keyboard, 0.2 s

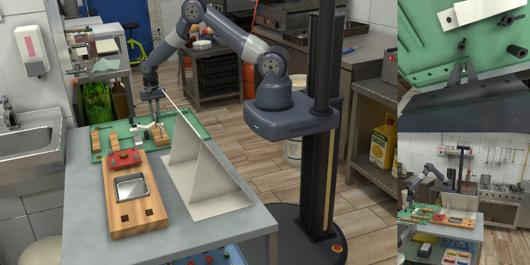R -260 662 1617, 0 100 0, -96 0 -28, 17. Base. Camera 1556, -4 43 90, 100 8 0

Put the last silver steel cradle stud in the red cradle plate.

> r8 x7
